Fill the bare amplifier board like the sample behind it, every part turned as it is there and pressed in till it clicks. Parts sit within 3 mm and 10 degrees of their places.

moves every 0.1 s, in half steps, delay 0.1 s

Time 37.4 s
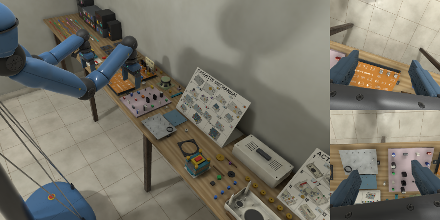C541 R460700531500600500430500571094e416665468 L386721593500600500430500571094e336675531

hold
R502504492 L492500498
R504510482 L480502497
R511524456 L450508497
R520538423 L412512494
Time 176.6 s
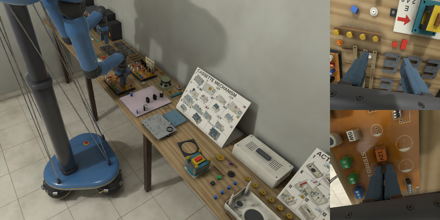C541 R435764617500600500581500558008e405689544 L391726703500600500443500582060e350687638

hold
hold
R498498500
R498494500
R500488500
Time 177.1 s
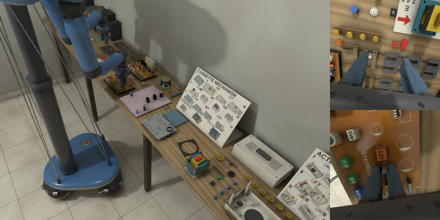C541 R435764616500600500581500558016e405689544 L391726703500600500443500582060e350687638

R500478500
R502470498
R506474490
R515484476500500500516
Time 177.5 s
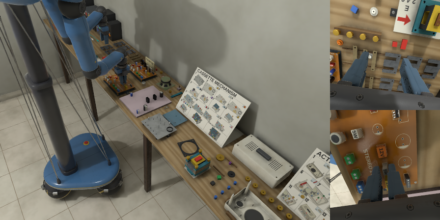C541 R435759616500600500581500558016e404689543 L391726703500600500443500582060e350687638

R533494447
R552498419
R560500410
R556502411
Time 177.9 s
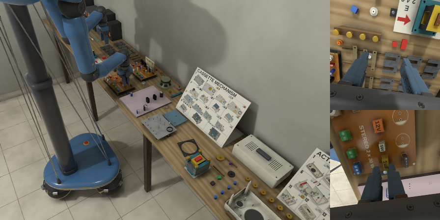C541 R442757605500600500581500558020e402690536 L391726703500600500443500582060e350687638

R540502437
R523504467
R510506486
R502506496498500500500
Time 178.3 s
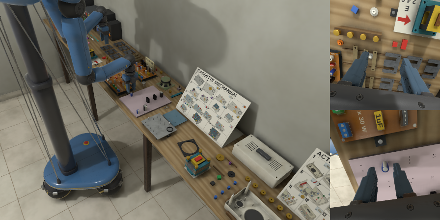C541 R451758591500600501581500558032e399690530 L391726703500600500443500582060e350687638

hold
hold
hold
R500506500
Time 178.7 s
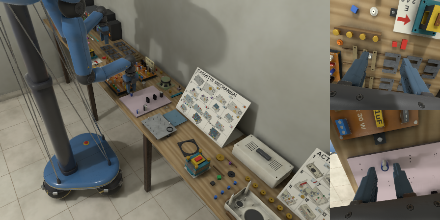C541 R451758591500600500581500558032e399690531 L391726703500600500443500582060e350687638

R500514500
R498526500
R498534500
R500528500
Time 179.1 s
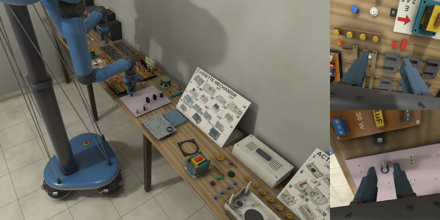C541 R451763591500600500581500558032e400690531 L391726703500600500443500582060e350687638

R500518500
hold
hold
R500500500500500500468
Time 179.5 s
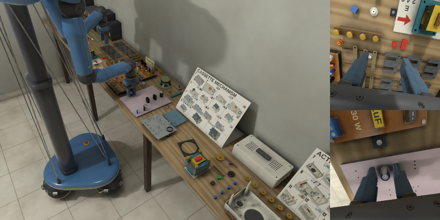C541 R451766591500600500581500558032e400690532 L391726703500600500443500582060e350687638

R500500500
hold
hold
hold
hold
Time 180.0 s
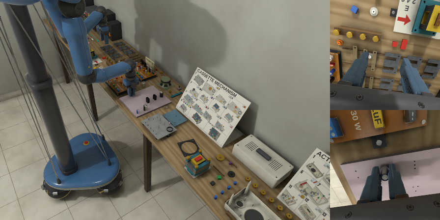C541 R451766591500600500581500558015e400690532 L391726703500600500443500582060e350687638

hold
hold
R500490500
R500478500
R500458500
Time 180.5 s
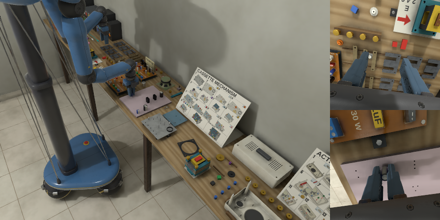C541 R451765591500600500581500558014e400690532 L391726703500600500443500582060e350687638

R498444500500498500500
R494454504500490500500
R490472514500478500500
R481488532500450500500
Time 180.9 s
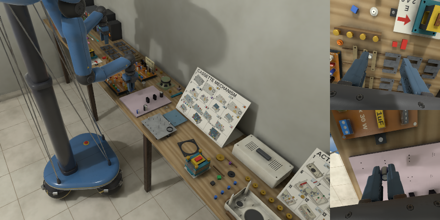C541 R451756591500600500579500561014e399690530 L391726703500600500443500582060e350687638

R471498547500424500500
R463500555500408500500
R460498559500404500500
R460500559500402500500
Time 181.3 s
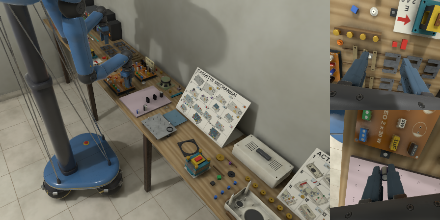C541 R444754602501600500529500596014e402690535 L391726703500600500443500582060e350687638

R460500559500402502500
R458500557500402502500
R458498557500402500500
R460498559500402500500
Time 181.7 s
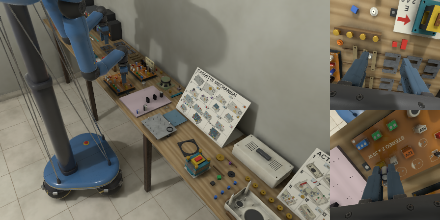C541 R436754614500600500463501593014e404689541 L391726703500600500443500582060e350687638

R460500559500402502500
R460500559502402502500
R460498559502400500500
R460498559500400500500
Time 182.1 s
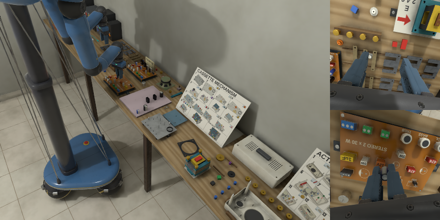C541 R427754627500600500409500543014e405688550 L391726703500600500443500582060e350687638

R460498557500402500500
R463498555500406500500
R465500551500414500500
R475504535500440502500
